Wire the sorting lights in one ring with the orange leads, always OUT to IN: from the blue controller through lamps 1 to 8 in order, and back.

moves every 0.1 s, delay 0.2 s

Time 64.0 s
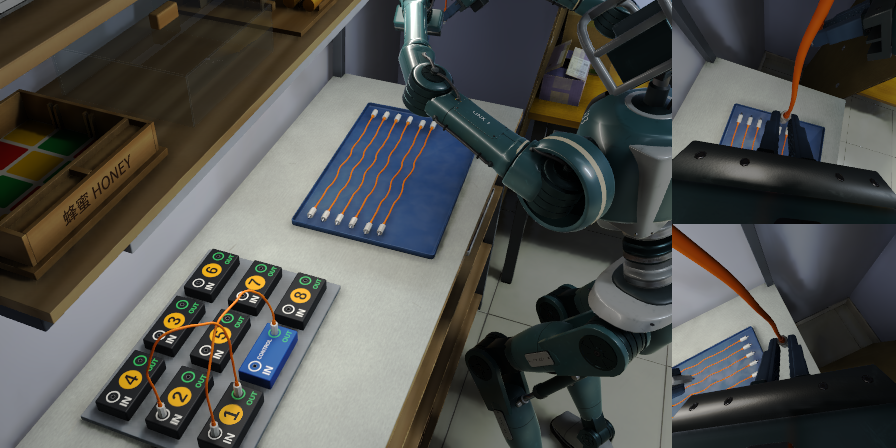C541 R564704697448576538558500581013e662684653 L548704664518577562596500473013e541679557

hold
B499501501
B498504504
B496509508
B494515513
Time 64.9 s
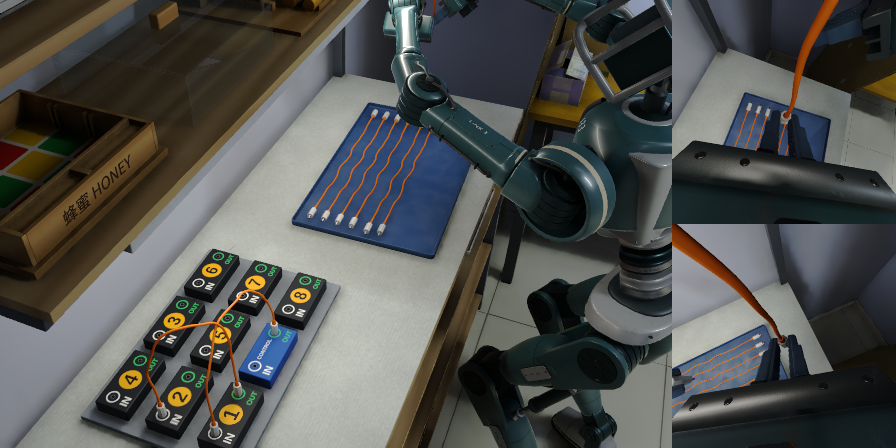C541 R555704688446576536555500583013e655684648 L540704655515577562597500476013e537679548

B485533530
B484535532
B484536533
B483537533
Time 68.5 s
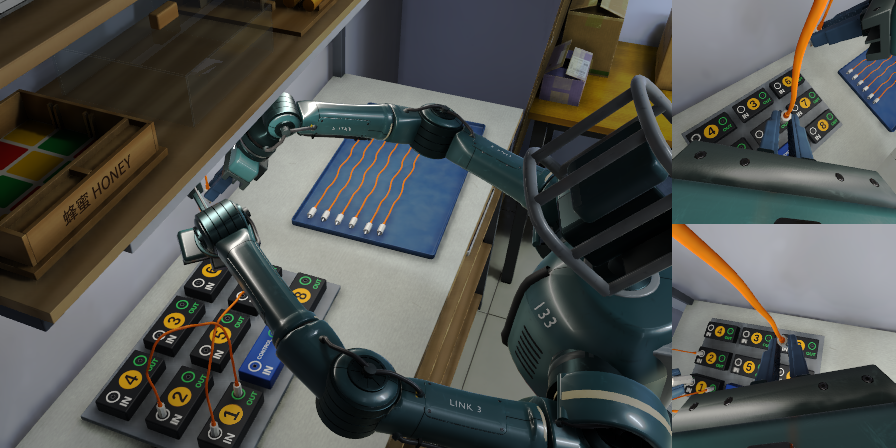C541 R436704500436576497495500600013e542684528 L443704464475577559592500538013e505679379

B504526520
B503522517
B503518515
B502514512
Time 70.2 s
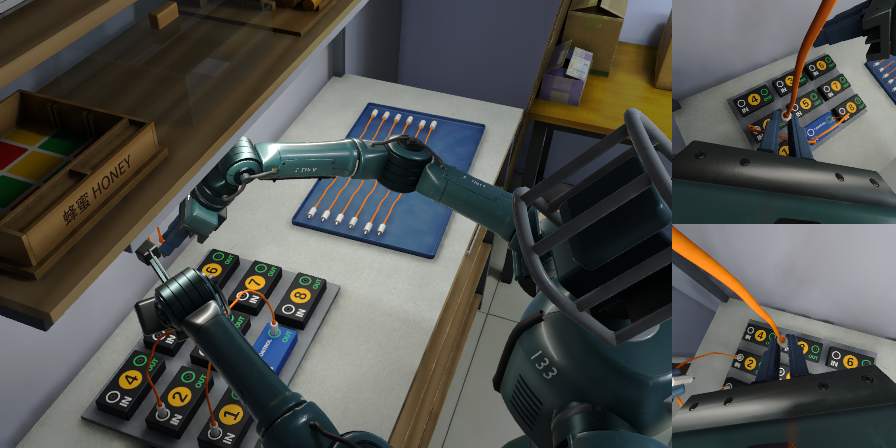C541 R423706466436576491486500599013e525685503 L434706432470577557588500547013e504680351

R492547498 L491548501
R496548499 L498549503
R495545500 L504546512
R492540499 L508540522
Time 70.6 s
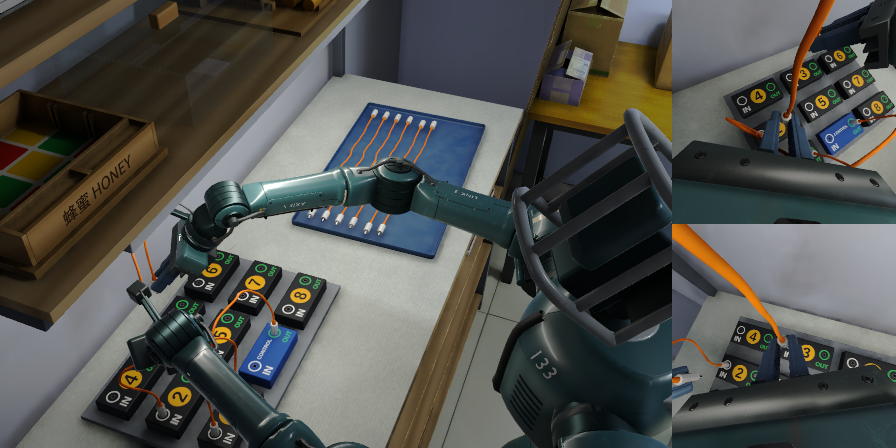C541 R418727464436576491486500599013e522695500 L428727433469577556588500548013e501691354

R491532499 L509532525
R493526500501500500500 L506525519
R496518499 L504518510501500500500
R499512500 L501513503
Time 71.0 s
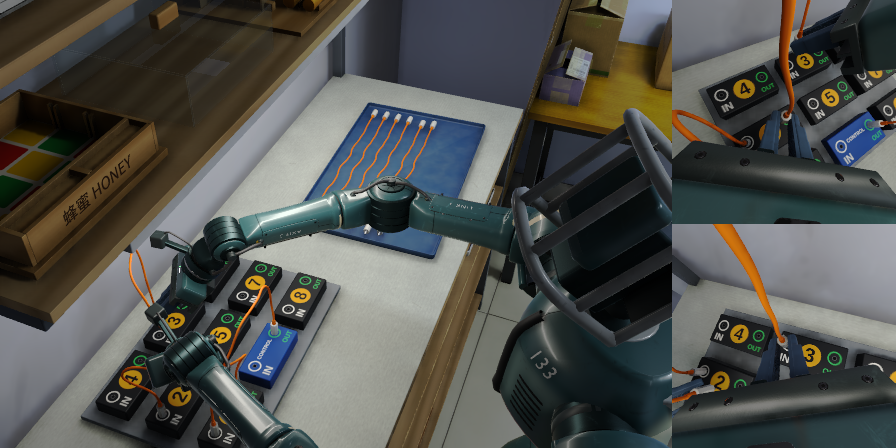C541 R415744464436576490486501599013e521703497 L430745440469577556588500548013e501699358

R500507500 L500507500
R500504500 L500504500
R500501500
hold
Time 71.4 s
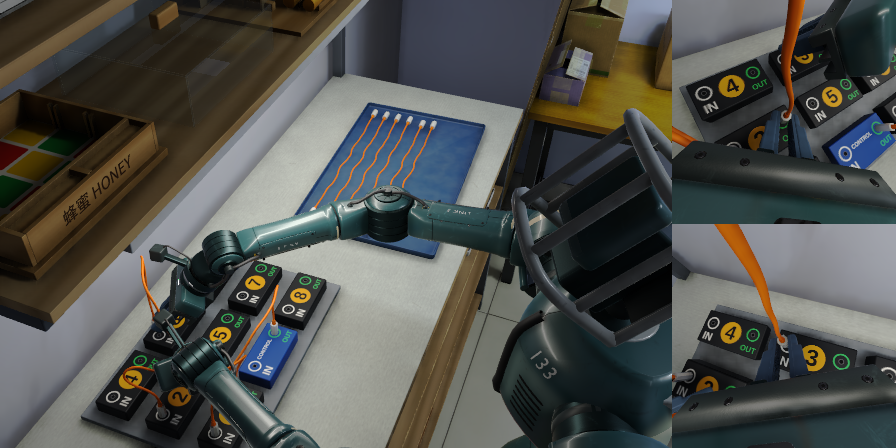C541 R414751464436576491485500599013e520706495 L430751443469576557588500548013e501703360

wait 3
R500499501
hold
R500499501
hold
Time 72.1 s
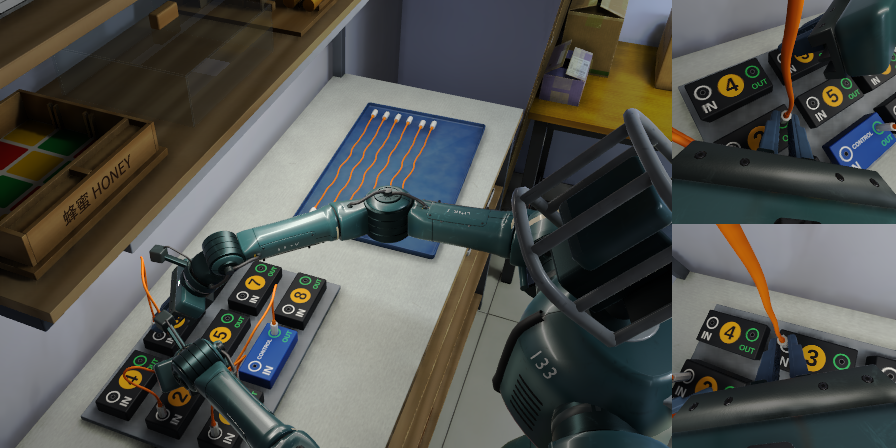C541 R414751464436576491486500599013e520706495 L431751443469576557588500548013e501703360

hold
R501503500 L500503500
R501506500 L501507501
R500509500 L501510501
R500509500 L501509500
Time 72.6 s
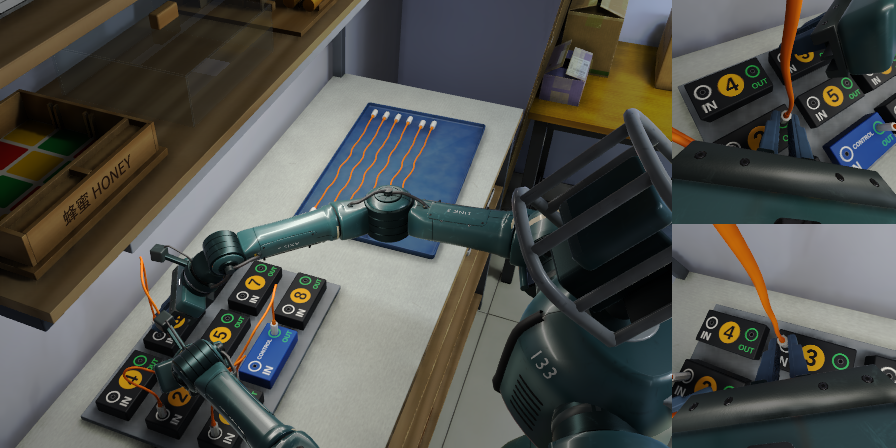C541 R414751464436576491486500599013e520706495 L431752443469576557588500548013e501703360

R501510500500500499500 L500509499
R501510500 L500509499499500499500
R501513500500500498500 L500512499498500499500
R501516500500500497500 L500515499497500498500
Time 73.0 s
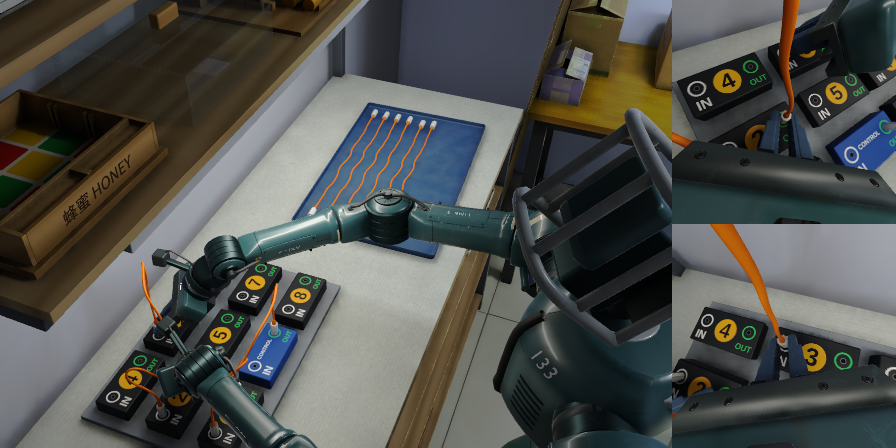C541 R414754464436576491486500599013e520708495 L431755443469576557588500548013e501705360

R502518500500500496500 L501516498497500498500
R502521500501500495500 L501519498
hold
hold
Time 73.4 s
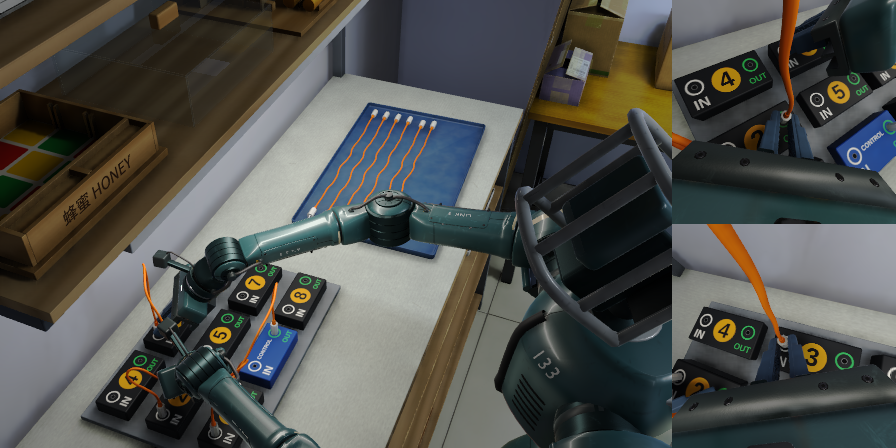C541 R414754464435576491486500599013e520708495 L431756443469576557588501548013e501706361

R501510501500500497500 L500510498
R501504501 L500505499499500498500
R500500501500500498500 L500501499499500499500
R500498501500500500500 L500499499500500500500
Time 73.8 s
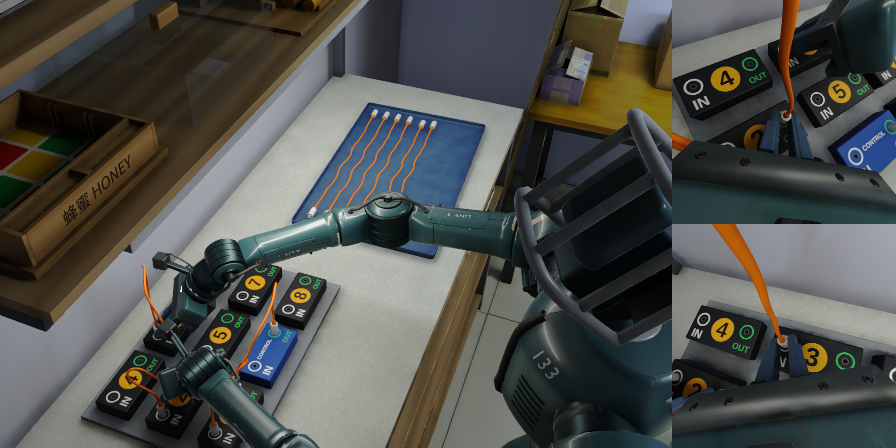C541 R414755464436576491486500599013e520709494 L431756443469576557588501548013e501706361

R500497501
L500498499
hold
hold
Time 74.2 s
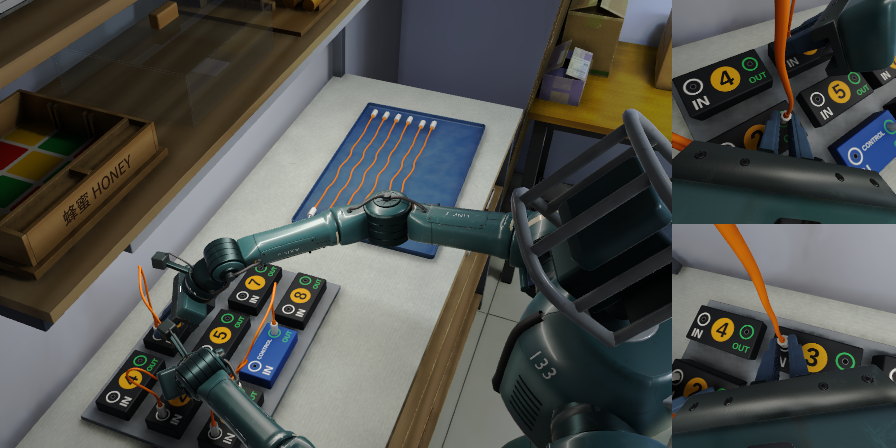C541 R414755464436577490485500599013e520708495 L431756443469576557588500548013e501706360

hold
hold
R500497501500500500511 L500498500500500500511
hold
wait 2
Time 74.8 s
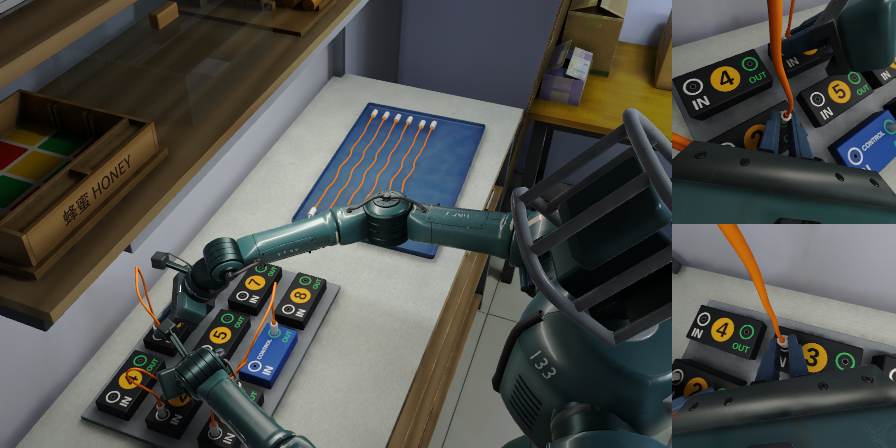C541 R413755464437577490485500599015e520708495 L431756443469577557588500548013e501706360

R504493500 L500493493
R511478501 L502479480
R513465501 L498466474
R507461500 L490460478
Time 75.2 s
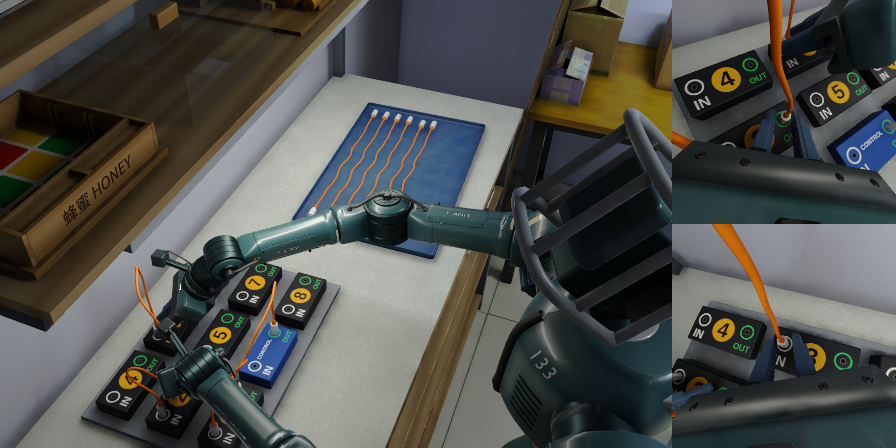C541 R414754465437577490485500599024e520707496 L431755443469576557588500548024e501705359

R501458500500500500500 L487458487
R500455500 L492455494
R500451499 L499451499
R500450499 L502450500
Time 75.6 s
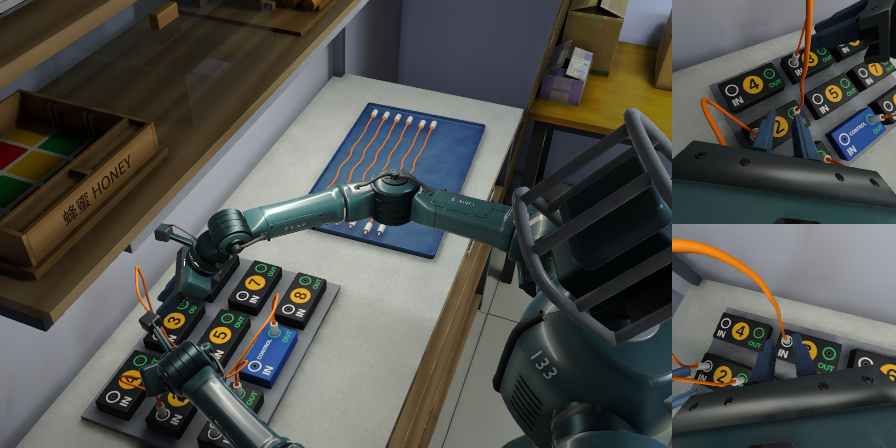C541 R417738465436577491486500599024e522700500 L428739434469576557588500548024e501697352

R500451499 L502451500
R500451500 L503451500
R501456500499500500500 L504456500
R501465500 L504465499
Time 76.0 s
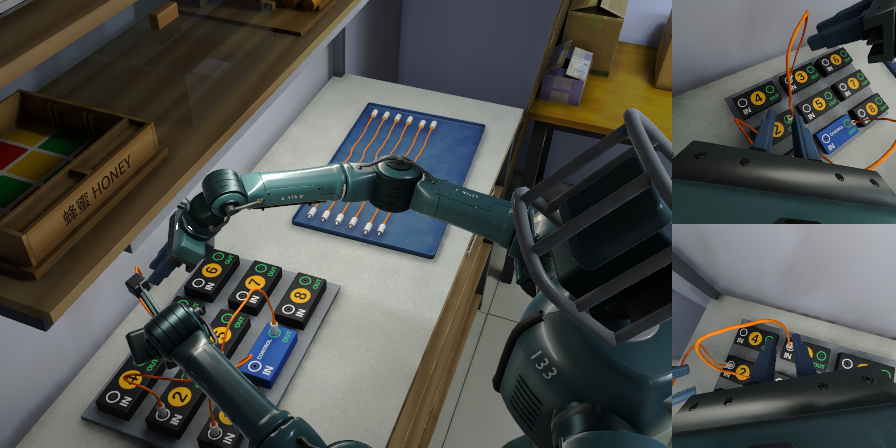C541 R417717465436577491486500599024e522690498 L428718433469576557588500548024e502687354

R500478499 L503478500
R499490500 L501490500
L500498500
hold
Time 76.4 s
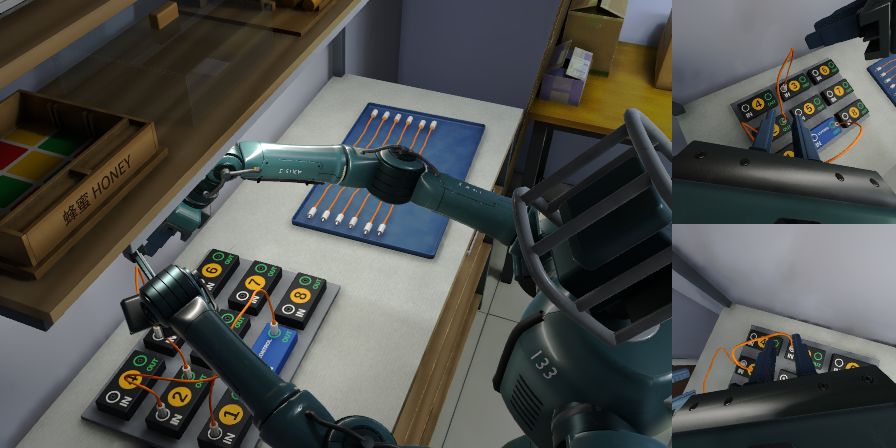C541 R418701465437577490486500599024e521682493 L430703433469576557588500548024e504680356

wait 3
R500501500
R500501500
hold
hold
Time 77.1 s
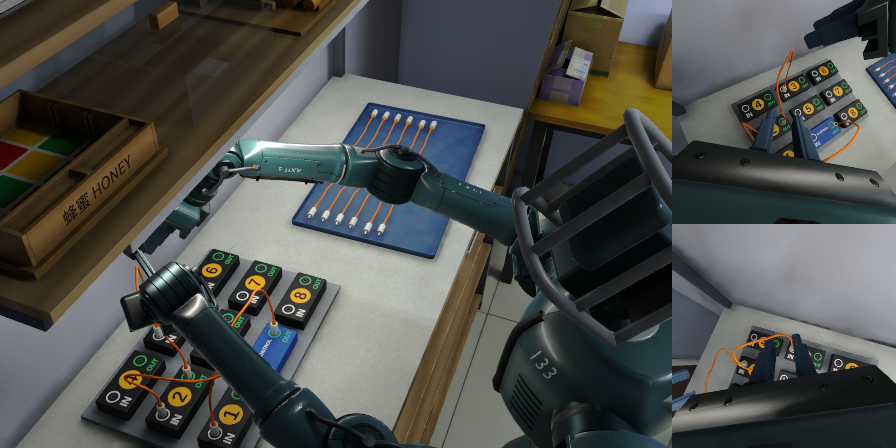C541 R418701465436577491486500599024e521682493 L430702433469576557588500548024e504680356

B500499500
B499498499
B499495499
B498492498
B498490497
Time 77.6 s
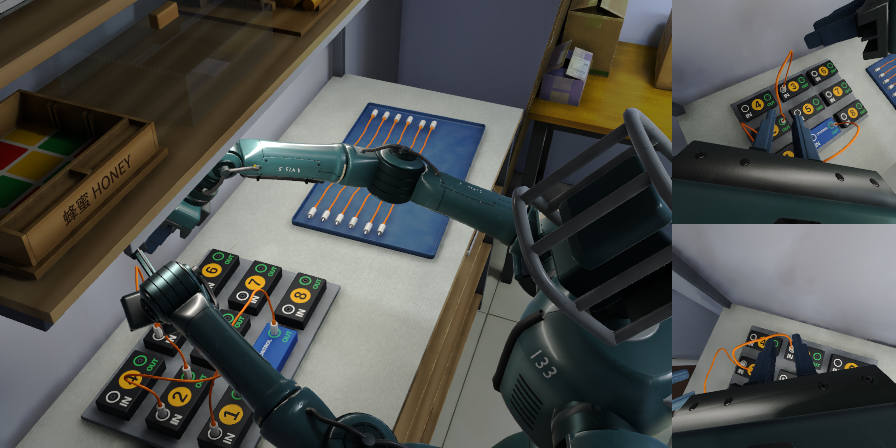C541 R418701465436577491486500599024e521682493 L430702433469576557588500548024e504680357

B497488496
R500500500 B496485496
B495482496
B495480495
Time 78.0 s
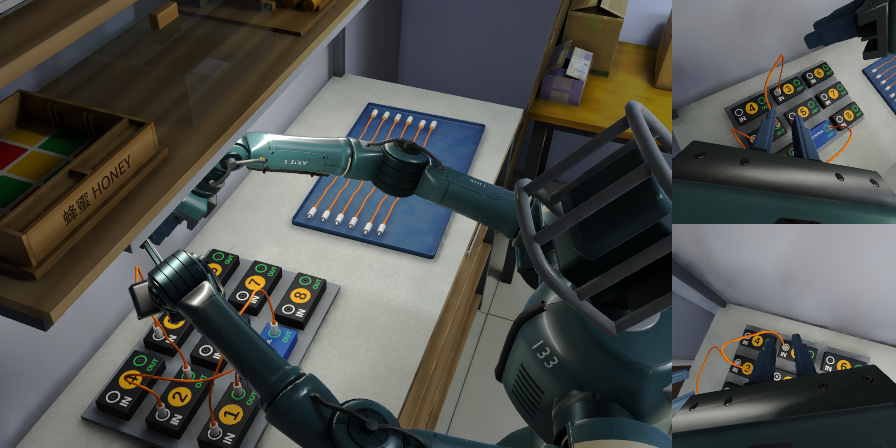C541 R420701472436577491487500599024e524682498 L432702439470576557588500547024e505680362

B495478494
B494476493
B494474493
B493472493
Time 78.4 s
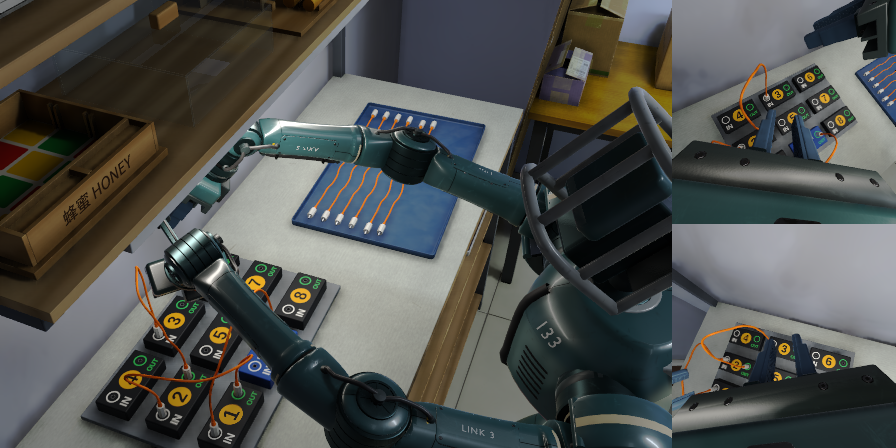C541 R424701483436577492488500599024e528682507 L436702451471576558589500545024e507680371

B493470492
B492469491
B491467491
B491465491
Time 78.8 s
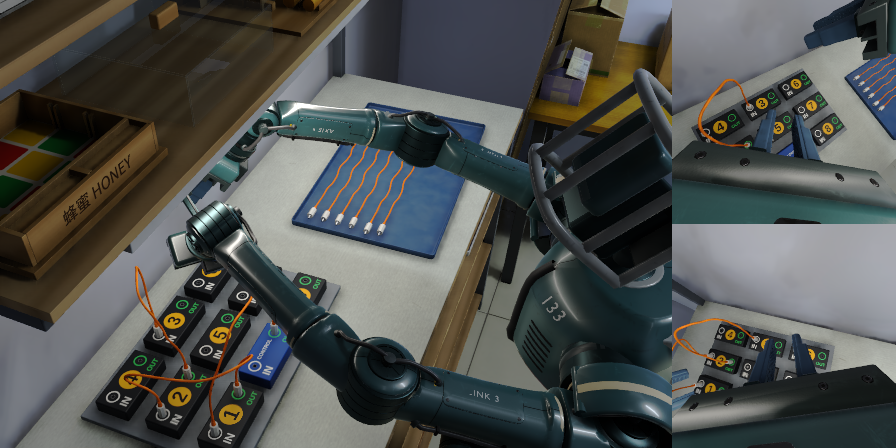C541 R430701499436577494490500600024e534682519 L441702466472576558590500543024e511680384

B491464490
B491463490
B490462490
B490461490
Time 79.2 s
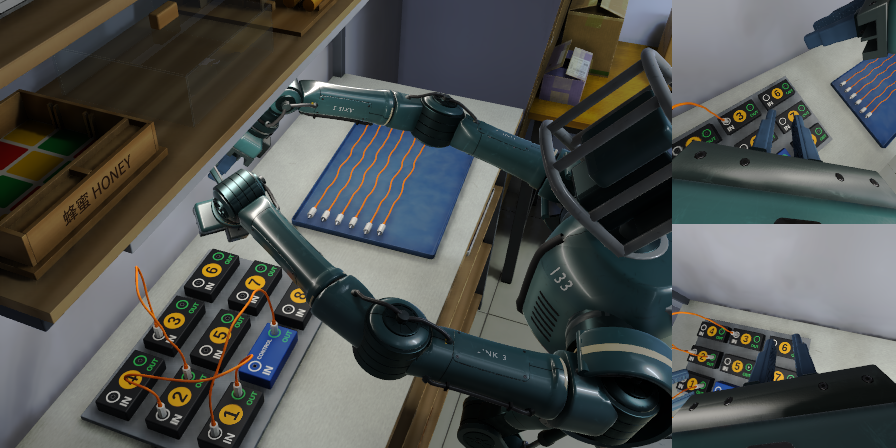C541 R439701518436577496493500600024e543682535 L449702485474576559591500541024e516680401

B490460489
B490460489
B490459489
B490459489
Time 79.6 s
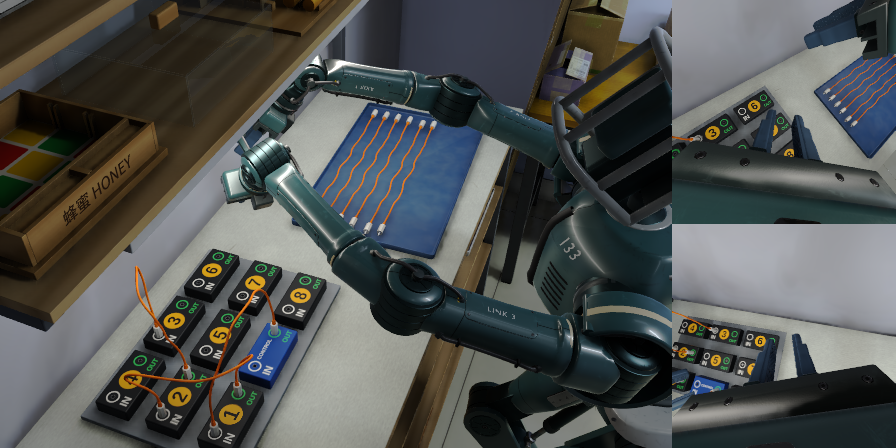C541 R449701539436577497496500600024e553682553 L458702506476576560593500538024e522680419

B489459489
B489459489
B490459489
B490460489
